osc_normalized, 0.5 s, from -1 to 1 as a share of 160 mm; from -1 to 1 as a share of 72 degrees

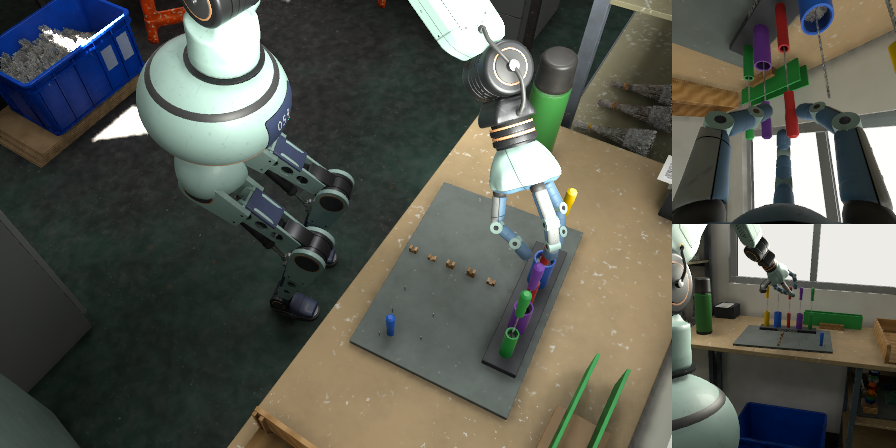R 591 -369 186, 42 -60 -68, 89 14 44, 32, tips 0 -24 146, 21 13 147, -21 11 147. Base. Camera 498 -890 905, -23 55 -80, 96 28 -8

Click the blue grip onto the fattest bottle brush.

[-0.190, 0.136, 0.139, 0.009, 0.010, -0.042, 0.55, 0.000, 0.000, 0.000, 0.000, 0.000, 0.000, 0.000, 0.000, 0.000, 0.000, 0.000, 0.000]
